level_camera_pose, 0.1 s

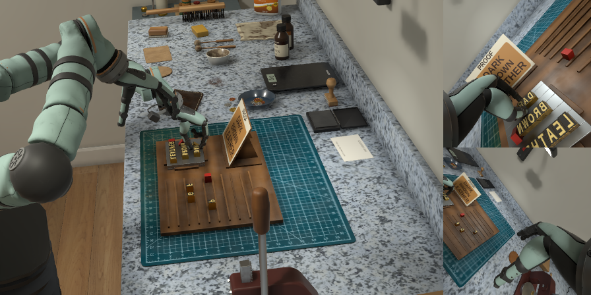R -181 626 1247, 0 100 0, 96 0 27, 81, tips 13 -10 103, 18 89 104, 3 90 105. L -123 908 1634, -1 100 0, -99 -1 -10, 4, tips 13 -27 104, 14 -51 105, 5 -36 61. Base. Camera 952, -3 49 87, 100 6 0
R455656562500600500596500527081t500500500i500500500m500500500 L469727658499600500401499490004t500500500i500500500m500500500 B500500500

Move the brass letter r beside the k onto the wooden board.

L469727658499600500401499490000t501488496i501512496m500500497
